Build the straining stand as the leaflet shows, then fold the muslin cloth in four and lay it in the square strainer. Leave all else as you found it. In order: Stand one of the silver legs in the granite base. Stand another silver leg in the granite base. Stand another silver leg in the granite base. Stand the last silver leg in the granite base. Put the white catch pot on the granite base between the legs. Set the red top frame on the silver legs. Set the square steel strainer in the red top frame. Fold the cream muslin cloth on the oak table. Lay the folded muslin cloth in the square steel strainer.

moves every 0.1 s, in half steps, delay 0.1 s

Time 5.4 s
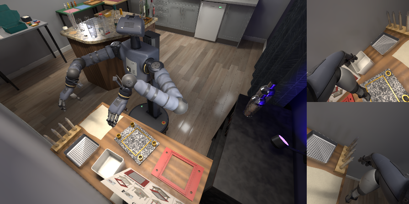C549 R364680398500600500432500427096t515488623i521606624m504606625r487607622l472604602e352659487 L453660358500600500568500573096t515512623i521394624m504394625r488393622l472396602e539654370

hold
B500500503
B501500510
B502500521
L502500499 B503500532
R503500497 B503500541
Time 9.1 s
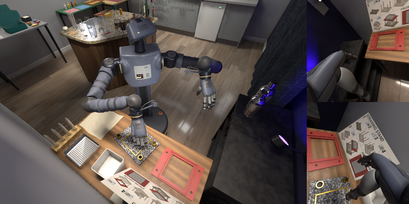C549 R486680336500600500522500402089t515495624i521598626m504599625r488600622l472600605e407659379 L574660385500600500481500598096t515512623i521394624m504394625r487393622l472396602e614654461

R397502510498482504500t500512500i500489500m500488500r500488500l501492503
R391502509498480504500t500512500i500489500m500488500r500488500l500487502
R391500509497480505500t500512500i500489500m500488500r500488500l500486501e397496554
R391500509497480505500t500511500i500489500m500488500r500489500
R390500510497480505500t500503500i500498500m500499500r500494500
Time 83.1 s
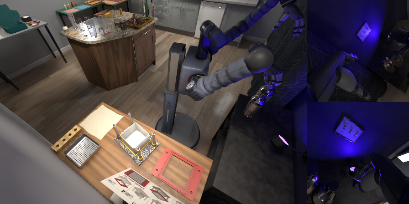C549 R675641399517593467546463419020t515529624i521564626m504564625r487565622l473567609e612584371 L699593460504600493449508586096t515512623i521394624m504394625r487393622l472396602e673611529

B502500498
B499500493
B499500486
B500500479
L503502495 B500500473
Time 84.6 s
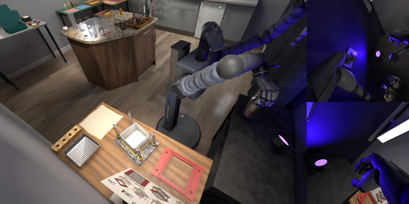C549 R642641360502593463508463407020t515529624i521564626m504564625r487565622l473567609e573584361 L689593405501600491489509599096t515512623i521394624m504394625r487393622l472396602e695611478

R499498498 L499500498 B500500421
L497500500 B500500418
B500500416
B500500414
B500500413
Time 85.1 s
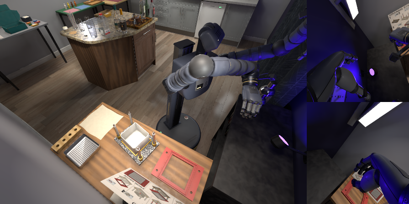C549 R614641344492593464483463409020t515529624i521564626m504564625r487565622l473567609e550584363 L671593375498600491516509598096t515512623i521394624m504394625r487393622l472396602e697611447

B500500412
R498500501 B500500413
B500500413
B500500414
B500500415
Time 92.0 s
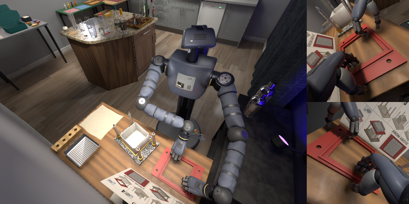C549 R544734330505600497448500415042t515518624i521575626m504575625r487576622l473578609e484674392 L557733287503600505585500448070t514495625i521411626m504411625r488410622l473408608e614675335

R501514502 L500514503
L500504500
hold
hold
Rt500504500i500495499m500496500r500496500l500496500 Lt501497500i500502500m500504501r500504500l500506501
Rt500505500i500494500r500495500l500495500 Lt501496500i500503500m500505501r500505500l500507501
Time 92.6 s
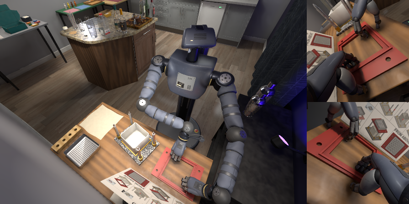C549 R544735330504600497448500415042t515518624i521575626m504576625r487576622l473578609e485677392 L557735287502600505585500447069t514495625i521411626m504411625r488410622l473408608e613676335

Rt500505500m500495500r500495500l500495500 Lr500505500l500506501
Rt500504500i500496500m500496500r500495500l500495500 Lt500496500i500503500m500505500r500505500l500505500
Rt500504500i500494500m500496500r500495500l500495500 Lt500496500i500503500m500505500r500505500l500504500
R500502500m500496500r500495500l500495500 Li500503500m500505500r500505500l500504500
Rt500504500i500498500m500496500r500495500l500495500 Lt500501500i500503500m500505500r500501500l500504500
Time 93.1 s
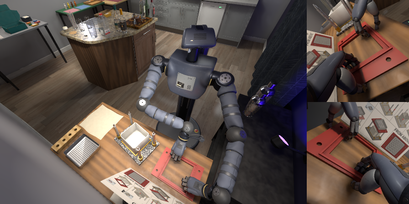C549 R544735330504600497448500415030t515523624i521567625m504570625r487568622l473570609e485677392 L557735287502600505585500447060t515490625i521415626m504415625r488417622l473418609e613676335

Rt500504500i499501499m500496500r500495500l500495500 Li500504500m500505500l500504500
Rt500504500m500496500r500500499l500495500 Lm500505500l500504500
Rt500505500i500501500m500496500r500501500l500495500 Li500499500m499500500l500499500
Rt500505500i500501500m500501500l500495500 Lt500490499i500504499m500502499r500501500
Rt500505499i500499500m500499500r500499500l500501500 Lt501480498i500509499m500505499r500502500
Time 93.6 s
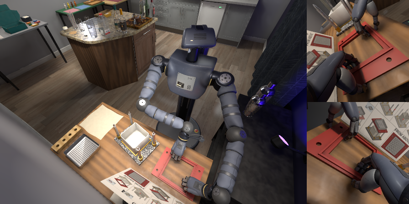C549 R544735330504600497448500415024t515527625i521567625m504565625r487566622l472562609e485677392 L557735287502600505585500447059t515492625i521418626m504418625r488418622l473422609e613676335

Rt501514496i500494499m500497499r500497499l500503500 L502502499t501475496i500512498m500507499r500504500
Rt502522492i500490497m500493497r501496499 Li500512499m500508499
Rt502523492i500490497 Lt502475496i500515498m500510499l500502500
Rt503523492i499489497m500491498l500499500
R500498500r500496499 L500498500r500504499
R500486500e500506503 L502486499
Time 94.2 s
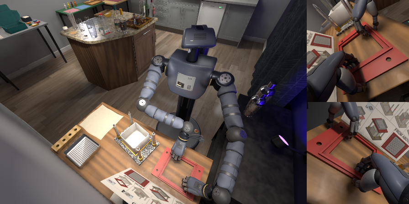C549 R544735330504600497448500415020t515530624i521565625m504565625r488565622l472563609e485677392 L557735287502600504585500447055t515488624i521419625m504419625r488418622l473423609e614676335

R500468500e498508504 L502468499
R500450500e497496500 L500448500
R498442501e495480494 L498440501
R498450501 L498448501
R498466501 L500462500
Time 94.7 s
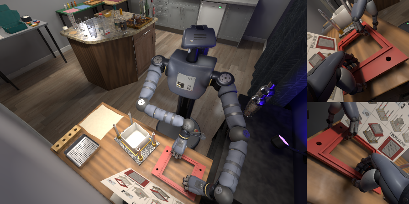C549 R544726330505600497448500415020t515530624i521565625m504565626r487565622l473562609e484676392 L557726287503600504585499447055t516488624i521419625m504419625r487418621l473423609e616673334

R500482500 L500482500
L500492500
hold
hold
R501484502 L500482500501500502500
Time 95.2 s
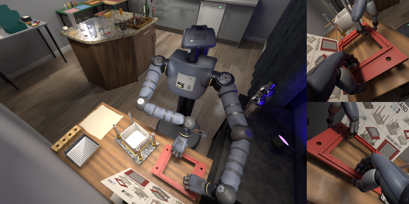C549 R544722329505600497448500415020t515530624i521565625m504565626r487565622l473562609e483674392 L557721287503600504585499447055t516488624i521419625m504419625r487418621l473423609e617671334

R501462502500502500500 L499462498
R503434500500504500500e501452486 L497434500500502503500
R504414502501506502500e502424480 L497412500500504503500
R506396501498506501500e502398480 L497394497500504503500
R504392502500506500500e501380486 L496390498500506500500
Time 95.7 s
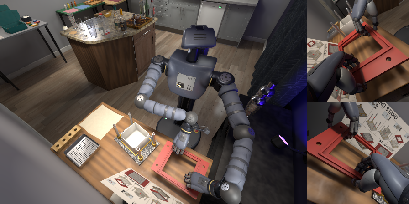C549 R545704329504600497445500416020t515530624i521565625m504565626r487565622l473562609e484659388 L556703287502600504584500445055t516488624i521419625m504419625r487418621l473423609e617663332

R500392503501506502500t502523492i500490497m501491496 L493390501500506500500
R494398508501506502500e501390504 L487398506e480446491
R477420519500506500500e483400517 L470420517501504502500t500475496i499514498r501504500e477458498
R457444533500506500500e461436524 L450444531501504502500e476474499
R437472549500506500500e440478531 L429470545500504500500
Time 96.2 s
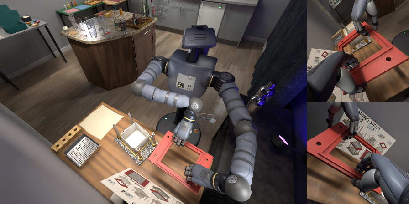C549 R542682332503600497442499419020t515530624i521565625m504565625r487565622l473562609e483636389 L552681289502600504581501441055t515488624i521419625m504419625r488418621l473423609e613653331

R420488557500506500500e422494541 L413488555498506501500
R414498563501506502500e417502547 L407498560500506503500
R415500564501506502500e419502553 L407500563
R417500566501506502500e420502560 L407500563501504502500
R415500564501506502500e422502566 L409500562501504502500
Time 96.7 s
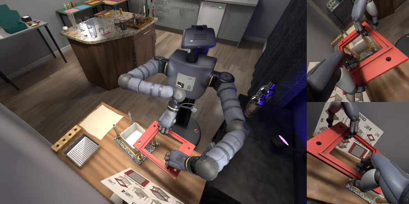C549 R521679347503600496438499422020t515530624i521565625m504565625r487565622l473562609e463633400 L529679304502600503578500438055t515488624i521419625m504419625r488418622l473423609e604653331

R415500564501506502500e426506571 L406500562500504503500
R415500564501506502500e430506578 L407500563500504503500
R417500563501506502500e433504586 L409500562501506502500
R417498563501506502500e438506592 L407498560501504502500
R417500563501506502500e442510599 L407498560500504503500
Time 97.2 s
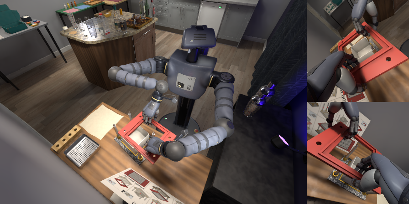C549 R498679364502600496434499425020t515530624i521565625m504565625r487565622l473562609e444635420 L504679320502600503575501434055t515488624i521419625m504419625r488418622l473423609e588653334

R420500560501506502500e450510603 L412500559500504503500
R432504550 L427502550500504503500
R449508539498504501500 L445506537
R472516520 L470514520
R491520508 L491522508501500502500
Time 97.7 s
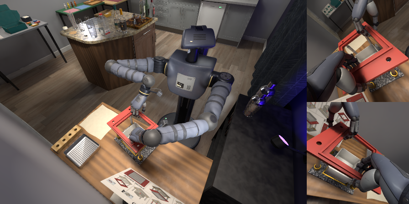C549 R480681377501600495431498427020t515530624i521565625m504565625r487565622l473562609e433638445 L485680333501600503573501431055t515488624i521419625m504419625r488418622l473423609e570651342

R501516502 L500516500
hold
hold
hold
R500498500
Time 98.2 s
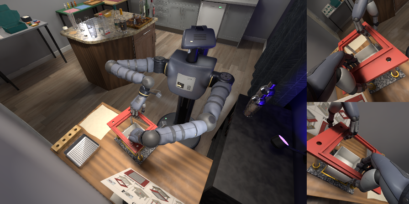C549 R480684378501600496431498427020t515530624i521565625m504565625r487565622l473562609e432640447 L484683334501600503573501431055t515488624i521419625m504419625r488418622l473423609e569653343

hold
L502498499
L503498500
hold
hold
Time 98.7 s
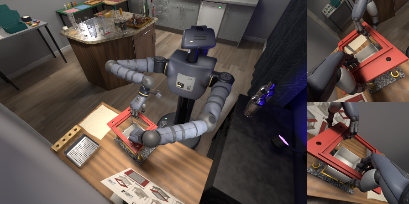C549 R480684378501600496431498427020t515530624i521565625m504565625r487565622l473562609e432640447 L484683333501600503573501431055t515488624i521419625m504419625r488418622l473423609e569653342

hold
R497502500502500499500 L499502498
R494504499 L499506498
R496508501501500502500 L497510500
R498512501501500502500 L500514500503498500500
R501516502 L502516499
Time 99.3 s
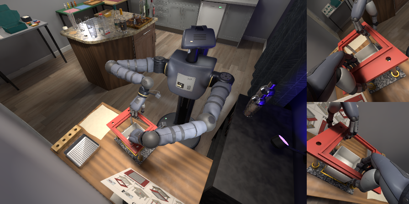C549 R479685377501600497432498427020t515530624i521565625m504565625r487565622l473562609e432641447 L484685333501600503573501432055t515488624i521419625m504419625r488418622l473423609e569654343

R500518500 L502516499
R500516500 L500514500
R501516502 L500514500
R501514502t503522492m500490496 L500514500
R501512502 L502512499
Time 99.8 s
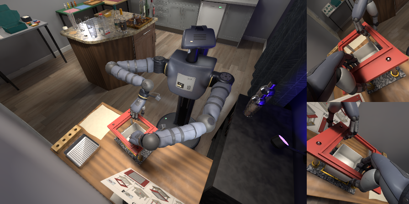C549 R479690377501600497432499427020t515530624i521565625m504565625r487565622l473562609e431643447 L484689333501600504573502432055t515488624i521419625m504419625r488418622l473423609e569656343

L502506499
R500502500
hold
hold
R498502501500500500500t502517495i500492498m500493497r500497499 L500502500500500500500t501481497i500510499m500507498r500503500
Rt501506498i500497499m500497499r500499500 Lt500494500i500504500m500503500r500501500
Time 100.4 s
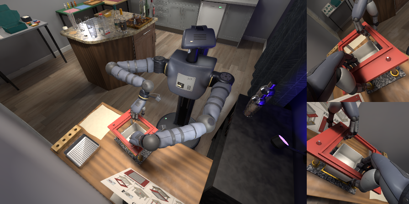C549 R479691377501600497432498427020t515530624i521565625m504565625r487565622l473562609e431644447 L484690333501600504573502432055t515488624i521419625m504419625r488418622l473423609e569657343

Rt500499500i500501500m500501500r500501500l500501500 Lt500501500i500499500m500499500r500499500l500499500
Rt500498500i500502500m500502500r500502500l500503500 Lt500502500i500498500m500498500r500498500l500497500
Rt500497500i500503500m500503500r500504500l500504500 Lt500503500i500497500m500497500r500496500l500496500
Rt500496500i500504500m500504500r500505500l500505500 Lt500504500i500496500m500496500r500495500l500495500
Rt500492500i500508500m500507500r500508500l500511500 Lt500505500i500495500m500495500r500495500l500490500
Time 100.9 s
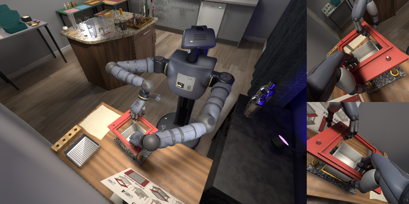C549 R479691378501600497432499427026t515527624i521568625m504568625r487568622l473566609e431644447 L484691333501600504573502432061t515492624i521416625m504416625r488415622l473419609e569657343

Ri500506500m500506500l500510500 Lt500503500
hold
Rl500503500 Ll500499500
R502498499 L500498500
R503486500 L500486500e502484499
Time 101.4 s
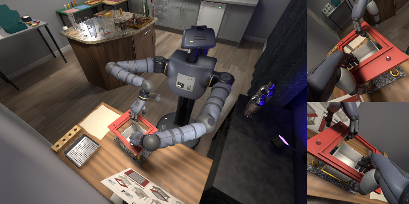C549 R479691377501600497432498427040t515520624i521574625m504574625r487575622l473577609e431644447 L484691333501600504573502432069t515495624i521412625m504411625r488411622l473411609e569657343

R501472502 L501472502
R500458500 L503460500t500499500l500499500
R500454500 L501456502
R500462500 L500460500
R500474500 L500474500
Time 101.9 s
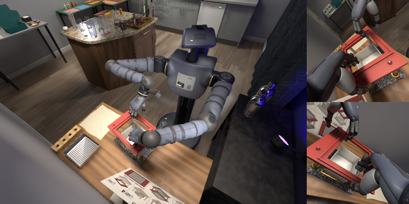C549 R479681378501600497432498427040t515519624i521574625m504574625r487575622l473577609e432639447 L484681333501600504573502432068t515495624i521412625m504411625r488411622l473410609e569651343

hold
R500496500
L500500500
hold
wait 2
R485500497498498501500t500505500i500493500m500495500r500494500l500492500 L504498499
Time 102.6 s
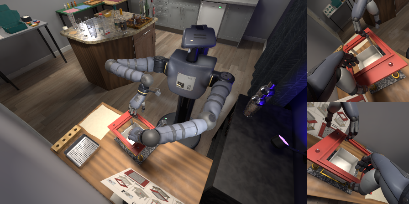C549 R479680378501600497432498427040t515519624i521574625m504574625r487575622l473577609e432639447 L484680333501600504573502432068t515495624i521412625m504411625r488411622l473410609e568650343

R467500494i500490500l500490500 L507496496500498500500
R441500488495496504500t500505500i500494500m500495500r500494500l500496500 L512494495500494500500
R419500483494492505500t500504500i500496500m500495500r500494500l500496500e489512569 L515492496498494501500
R405500482492492506500t500503500m500495500e491514574 L521488494500492503500
R398498480491492508500t500504500e495516569 L525486493501490502500
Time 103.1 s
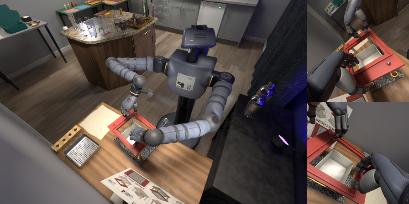C549 R465680374499600493436494424026t515525624i521566625m504567625r487567622l472568610e430641457 L487678332500600503576502434068t515495624i521412625m504411625r488411622l473410609e572651341

R395500480491492508500t500502500m500499500e498516561 L530484489501488502500
R394500478491490508500t500509498i499495499m500498499e500512554 L534482488500486503500
R395500480491490508500t500502500i500499500m500499500 L535482486500484503500
R397500478491492508500t500508498i500496499m500497499 L538480487501484502500
R397500478491492508500t500497501i500502501m500501501 L538480487501484502500
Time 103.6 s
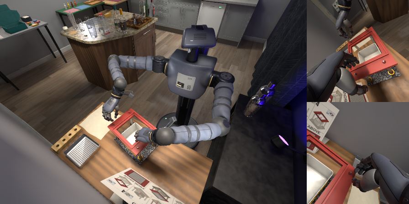C549 R437680369493599485443484419016t515532624i521562625m504564625r487565622l473567610e430644472 L495674329498600503583504445068t515495624i521412625m504411625r488411622l473410609e583652336

R394500478491492508500 L538478487500484503500
R395500480489492506500 L538480487500484503500
R395498480489492506500i500501500 L538480487501484502500e551492489
R397502478491490508500 L538480487501484502500e546490490
R401506477491490508500 L540478485500484503500
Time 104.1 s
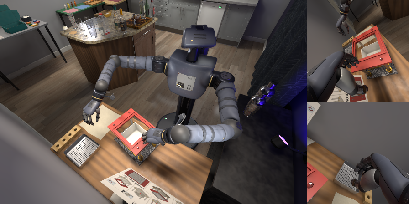C549 R408680363489597477451474417020t515530624i521564625m504565626r487565622l473567610e430647475 L505668326495600503591506458068t515495624i521412625m504411625r488411622l473410609e596652332

R418522482491492508500 L537480485500484503500
R439542488491492508500 L535480486501484502500
R464570494491492505500 L534480488501486502500
R485592497491492505500 L531482490498488501500
R497606500489490506500e500522500 L526486491498490501500
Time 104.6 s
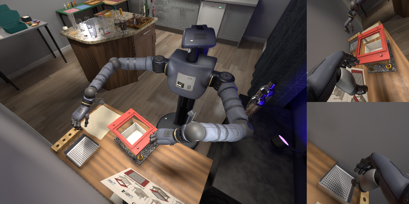C549 R391691359486594468459465416020t515529624i521564625m504565626r487565622l473567610e429650472 L514663322493600502595508471068t515495624i521412625m504411625r488411622l473410609e607651331

R500608500489490506500e501526494 L522488492501492502500
R500600500491492505500 L516490495501494502500
R501592502493494504500 L512492495500494500500
R500568503494496502500 L509496498
R501544502 L506498498500498500500
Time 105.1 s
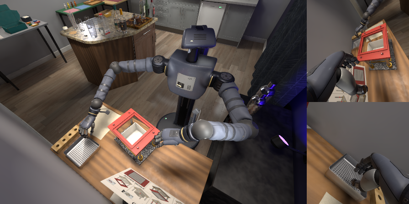C549 R391718359484590460467457416020t515529624i521564625m504565626r487565622l473567610e430658470 L519661320491600502597509478068t515495624i521412625m504411625r488411622l473410609e613651331

R500518500
R500506500
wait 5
R500498500
hold
hold
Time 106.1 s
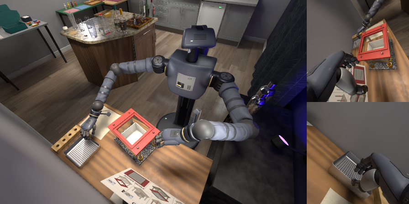C549 R391721359484590459467456416020t515529624i521564625m504565626r487565622l473567610e430661469 L520660320491600502597509478068t515495624i521412625m504411625r488411622l473410609e614651331

hold
hold
Re501510502
Re505518509
Re506522511
Re506526508
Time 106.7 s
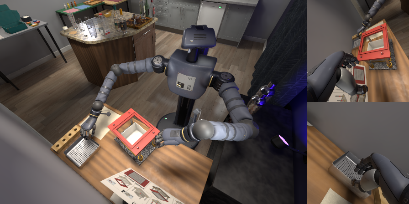C549 R391721359484590459467456416020t515529624i521564625m504565626r487565622l473567610e431663470 L520660320491600502597509478068t515495624i521412625m504411625r488411622l473410609e614651331

Re508528509
Re508530506
Re509530508
Re509532505
Re511534504
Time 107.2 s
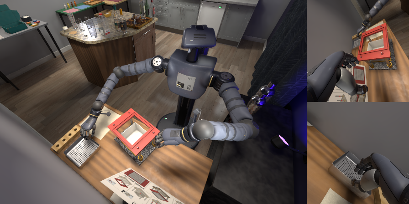C549 R391721359485590459467456416020t515529624i521564625m504565626r487565622l473567610e433672472 L520661320491600502597509478068t515495624i521412625m504411625r488411622l473410609e614651331

Re513536503
Re514536501
Re516540500
Re513532500
hold
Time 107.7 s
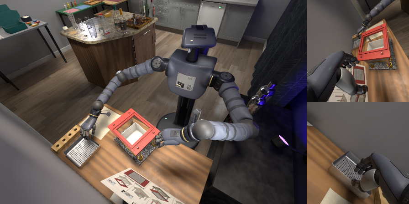C549 R391721359484590459467456416020t515529624i521564625m504565626r487565622l473567610e436680472 L520661320491600502597509478068t515495624i521412625m504411625r488411622l473410609e614651331

hold
hold
R498512501498498501500
R497526503
R500540503
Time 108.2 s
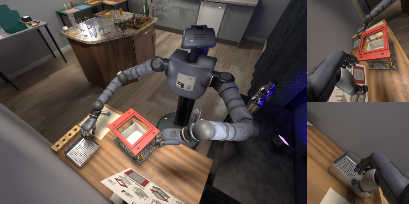C549 R391723359484590459468456416020t515529624i521564625m504565626r487565622l473567610e436682472 L520660320491600502597509478068t515495624i521412625m504411625r488411622l473410609e614651331

R500542500
R502536499
R500524500
hold
hold
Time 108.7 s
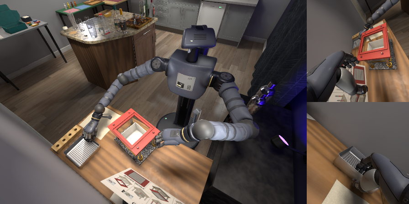C549 R390732359484590459468456416020t515529624i521564625m504565626r487565622l473567610e438685470 L520660320491600502597509478068t515495624i521412625m504411625r488411622l473410609e614651331

hold
Rt500505500i500495500m500494500r500494500l500494500
R500500500
Rt500505500i500495500m500494499r500494500l500494500
Rt500504500i500495500m500494499r500494499l500494500
Rt500504500i500495500m500494500r500494500l500494500
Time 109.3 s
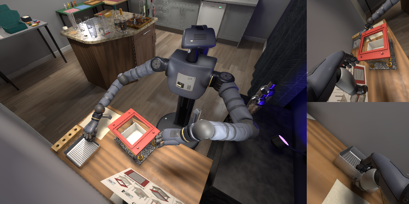C549 R390732359484590459468456416009t515534624i521559626m504558625r487559622l472560610e438685470 L520660320491600502597509478068t515495624i521412625m504411625r488411622l473410609e614651331

Rt500504500i500499500m500495500r500494500l500494500
Rt500504500m500495500r500495500
Rt499505500
Rt500507497i500494498m500498498r500497500l500497500
Rt501515494i499489497m501496497
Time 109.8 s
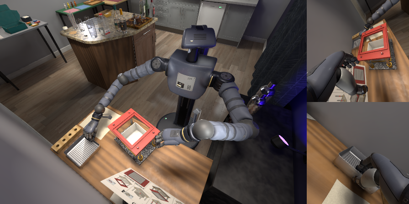C549 R390732359484590459468456416001t515539625i521557626m504553626r487551622l472553610e438685470 L520660320491600502597509478068t515495624i521412625m504411625r488411622l473410609e614651331

Rt502521490i499486495m501494496r501497499
Rl501498499
Rm500493497r501495498l501497499
Rr501496498l501498499
R500492500
R500480500
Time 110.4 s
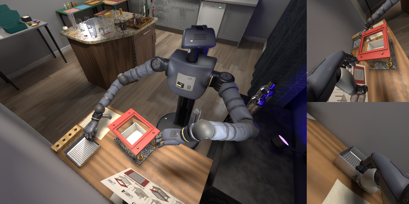C549 R391732359485590459468456416000t516540624i521555625m504551625r488549622l472550609e438685470 L520661320491600502597509478068t515495624i521412625m504411625r488411622l473410609e614651331

R500464500
R501452502
R498442501
R500436500i499486495m501495498r500499499
R502442499
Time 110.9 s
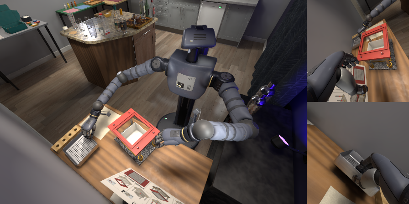C549 R390720359485590459468456416000t516540624i520556626m504551625r488548621l472550609e436681472 L519661320491600502597509478068t515495624i521412625m504411625r488411622l473410609e614651331

R501460502
R501476502
R500488500
hold
hold
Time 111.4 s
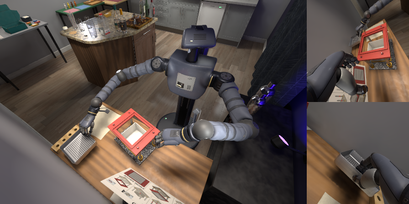C549 R391714359485590459468456416000t516540624i520557626m504551625r488549621l472550609e435679473 L519661320491600502597509478068t515495624i521412625m504411625r488411622l473410609e614651331

hold
R507484505497494503500
R510468510497486503500
R517444514497478503500
R525426518497472503500
R531412522497466503500t499520492i500485494m500495497r500499500
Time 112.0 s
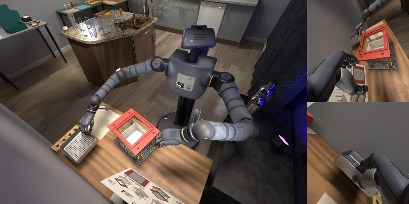C549 R393708361488590457476455414000t516540624i520557626m504551625r488549621l472550609e434676475 L519661320491600502597509478068t515495624i521412625m504411625r488411622l473410609e614651331

R532406520497462503500
R531402519497460503500
R530404517497460503500
R530408514497462503500
R534414513498462501500
